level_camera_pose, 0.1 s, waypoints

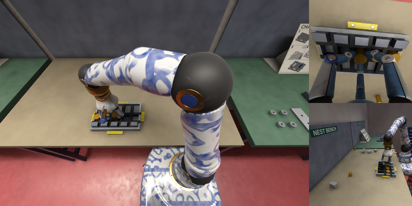R -197 497 275, 0 100 -1, -91 1 41, 26, tips 0 -21 146, 18 10 146, -18 10 146. Base. Head 0 55. Camera 1416, 0 82 57, 100 0 0
R451624319500600499409501541026t500500500i500500500m500500500 B500500500 E500500

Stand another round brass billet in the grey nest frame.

R451626319500600500409500541012t500512494i486492493m515491492 E499500
